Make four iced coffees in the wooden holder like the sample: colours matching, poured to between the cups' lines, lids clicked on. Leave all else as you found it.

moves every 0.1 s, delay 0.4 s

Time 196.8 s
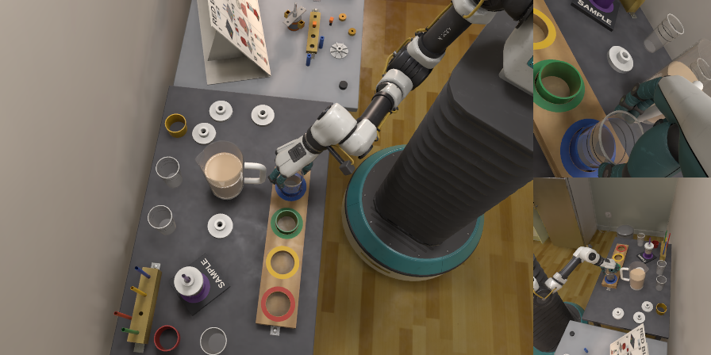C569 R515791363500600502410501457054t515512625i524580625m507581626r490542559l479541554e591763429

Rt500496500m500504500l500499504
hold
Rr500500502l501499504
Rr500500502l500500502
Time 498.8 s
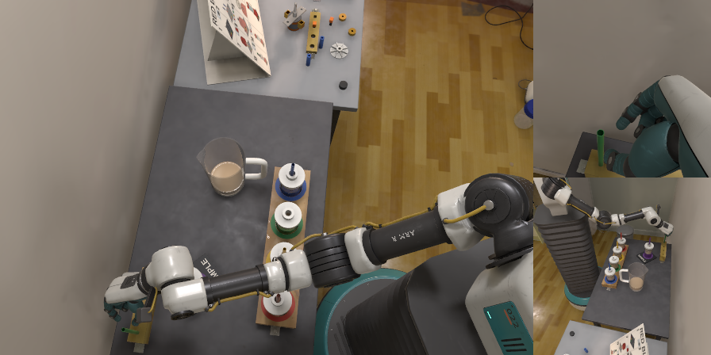C569 R421774273489587451402500522012t515528624i515566625m506543574r490540566l478539559e531737298

Rt500504500i500495500
Rt500504500i501495500
Rt500504500i501495500
Rt500501500i500497500
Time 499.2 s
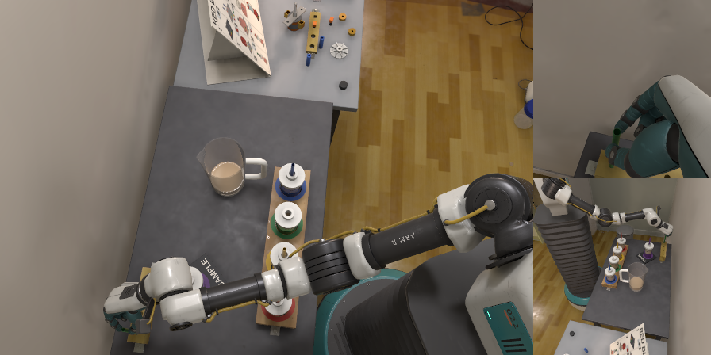C569 R420778269489587451402500522004t515534624i516561625m506543574r490540566l478539559e530735295

Rt500505498i500495498
Rt501509496i501491496m500500497r500500497l501500498
Rt501512496i502490496
Ri502490496m500500497l501501497
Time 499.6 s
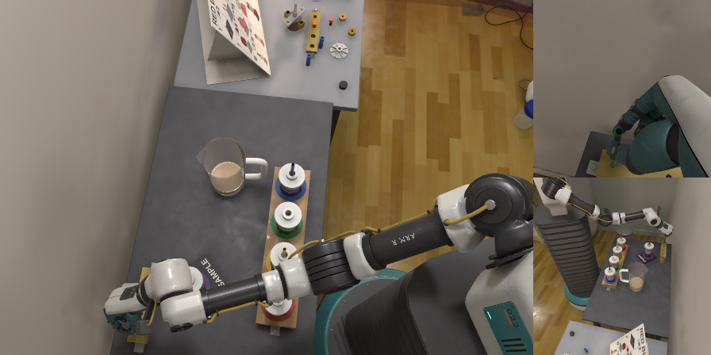C569 R420778268489587451402500522000t515536625i516557626m506543574r490540566l478539559e530735295

Rt501511496i502490496m500500497r500500497
Rt501511496m500500497l501500498
R502497500i501489496m500500497r500500497l500500498
Rt501511496m500500497r500500497l500500498
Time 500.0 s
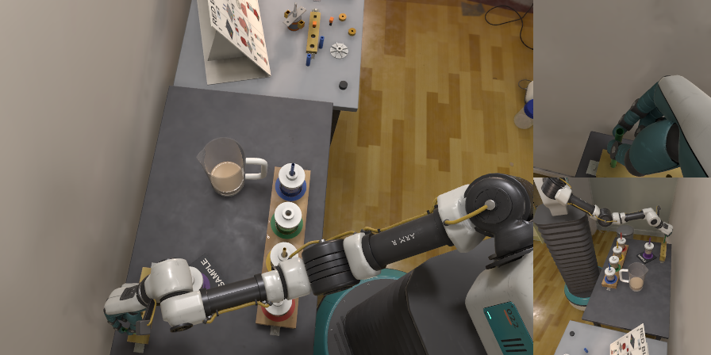C569 R420778268489587451402500522000t515538624i516556625m506544572r490540564l479540557e530735295

Rm500500497l500500498
Ri502488496m500500497r500501497l500501498
hold
Rm500500497r500501498l500501498
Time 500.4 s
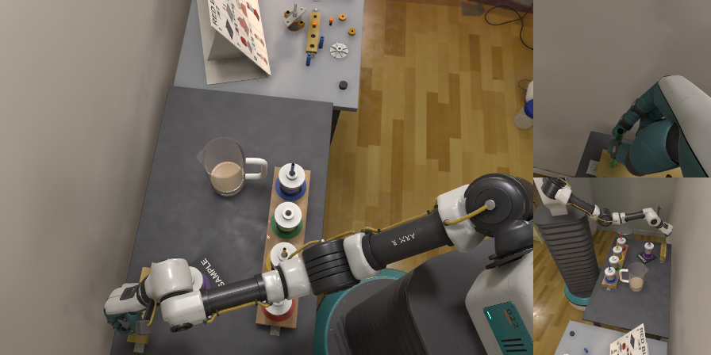C569 R420778268489587451402500522000t515538624i516556625m506544568r490540561l479540555e530735295

R502494500
R502489499
R502480499t502512496m500501499r500501499
R501471499
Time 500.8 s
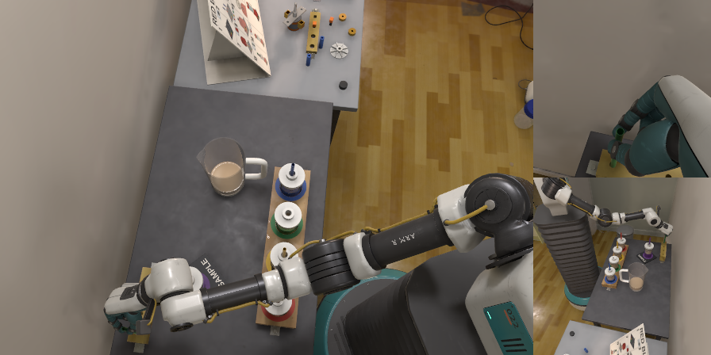C569 R420778268489587451402500522000t515538624i516555625m506544565r490541558l478541552e530735295

R501463499
R501460499r500501499
R502459499501498500500
R503460500501496500500
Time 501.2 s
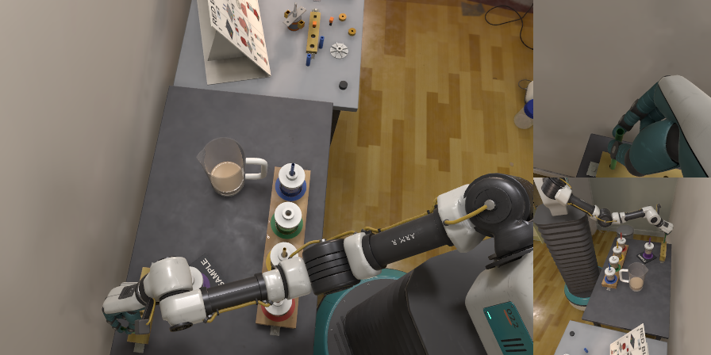C569 R420775268489587451403500522000t515538624i516555625m506544563r490541557l478541551e530735295

R508462503500491500500
R516466506500486500500
R524472511500482500500
R532479513500481500500
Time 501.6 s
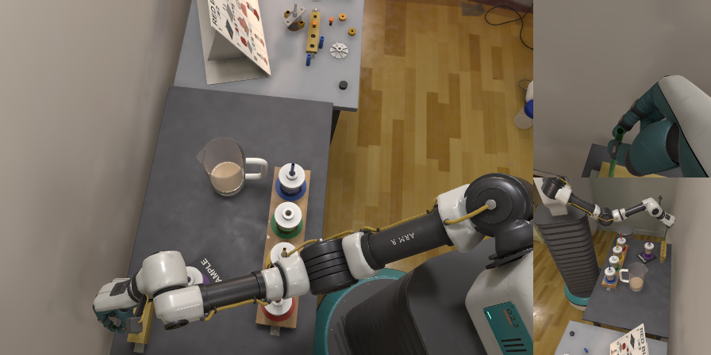C569 R420759268489587452402500521000t515538624i516555625m506545563r490542556l478541551e529733295

R537486515500480500500
R540492516500480500500
R541496517500481499500
R540498517500482499500
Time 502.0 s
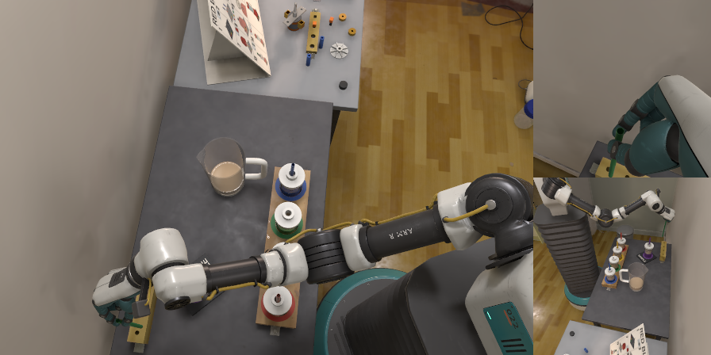C569 R427747271498587451400500503000t515538624i516555625m506545563r490542556l478541551e528733300

R539498517500482499500
R538498517500482499500
R537498517499483499500
R535498517499483499500
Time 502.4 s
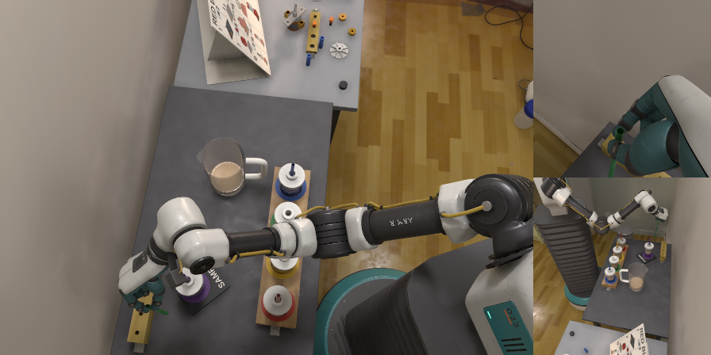C569 R442744278511587452402500478000t515538624i516555625m506545563r490542556l478541551e532739312

R534497518500483500500
R532496519500483500500
R532495519500483499500
R531495520499483499500
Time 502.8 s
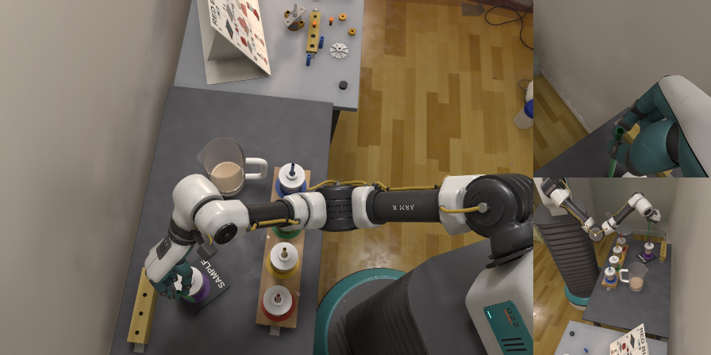C569 R457744285522587456410500456000t515538624i516555625m506545563r490542556l478541551e537741327

R530494521500482499500
R530493523500482499500
R530493525500481499500
R531493527500481500500
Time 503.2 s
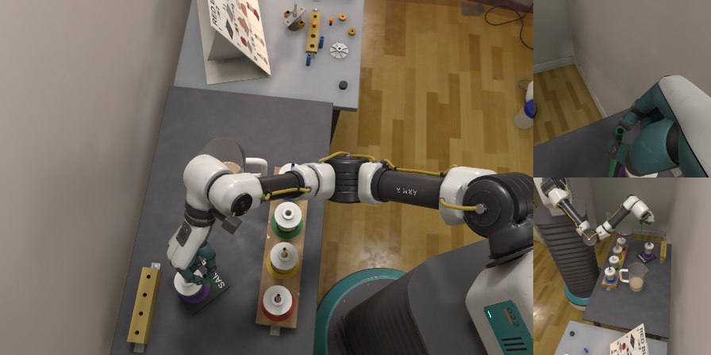C569 R467743292530587461421500439000t515538624i516555625m506545563r490542556l478541551e541739342

R531493530500480500500
R532494533500480500500
R533494535500479499500
R534494537500479499500
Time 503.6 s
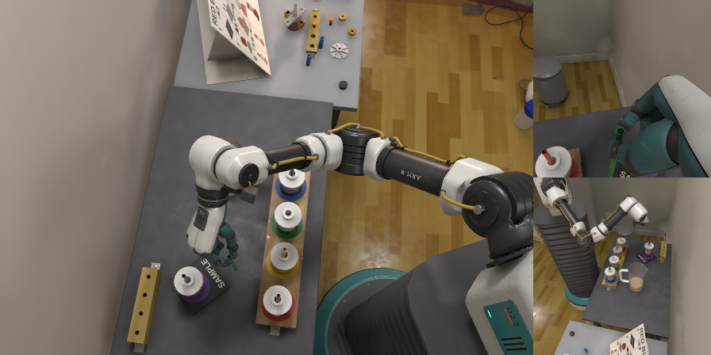C569 R481741302540587471440500420000t515538624i516555625m506545563r490542556l478541551e545732356

R534495537500479499500
R532497537500480499500t503512496
R531499534500481499500
R529501531500482499500
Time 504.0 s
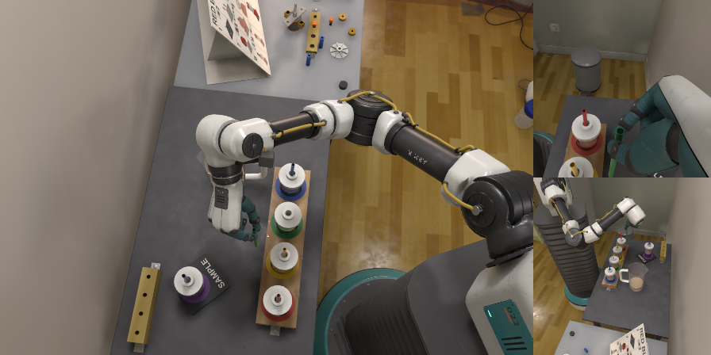C569 R493739316546587483464500407000t515538624i516555625m506545563r490542556l478541551e550721369

R525503524500485500500
R518504516500489500500
R511503508500494500500
hold
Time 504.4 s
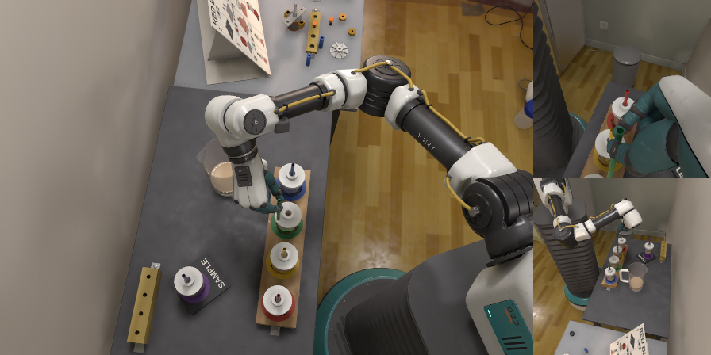C569 R505739331549587495490500401000t516538624i516555625m506545563r490542556l478541551e556708380

hold
hold
hold
hold
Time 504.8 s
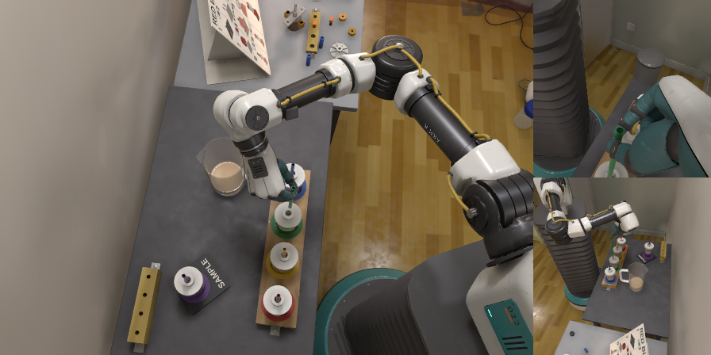C569 R512741337549587502503500400000t516538624i516555625m506545563r490542556l478541551e559699384

R500500499
hold
hold
hold
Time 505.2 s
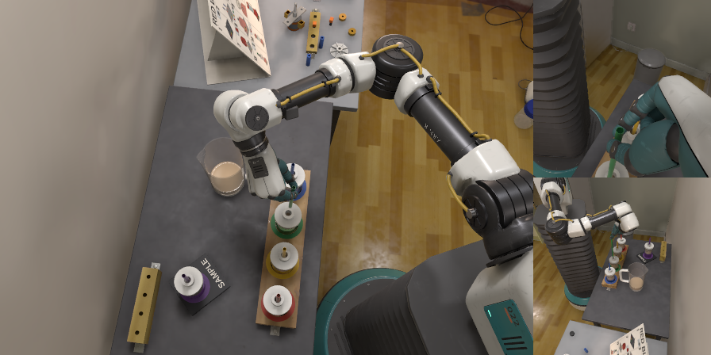C569 R512741337549587502503500400000t516538624i516555625m506545563r490542556l478541551e560698384

R500499498
R500500497
R500502496t501512496
R500502495
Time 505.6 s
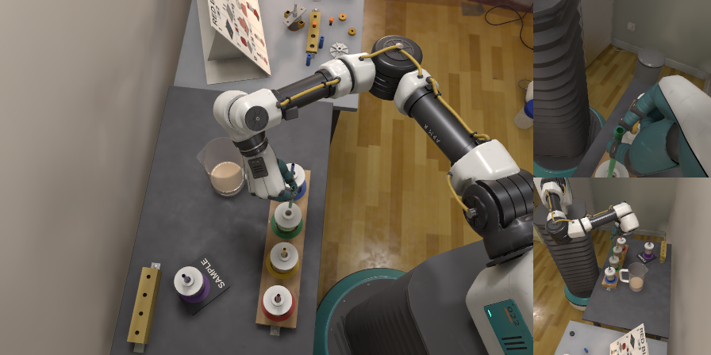C569 R512741337549587502503500400000t516538624i516555625m506545563r490542556l478541551e560699384

R499503494
R499503495
R499502495
R500501497
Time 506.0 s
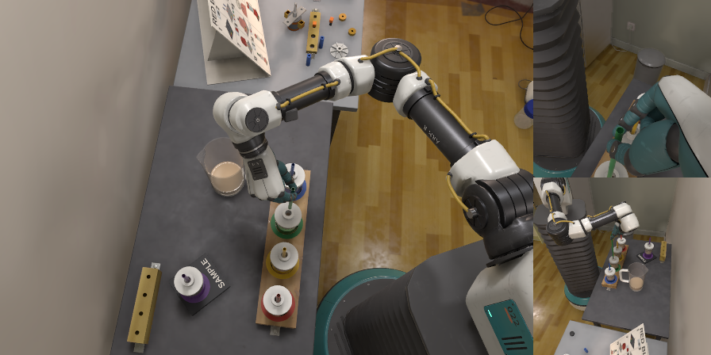C569 R511742337549587502503500400000t516538624i516555625m506545563r490542556l478541551e559700384

hold
hold
hold
R501500499
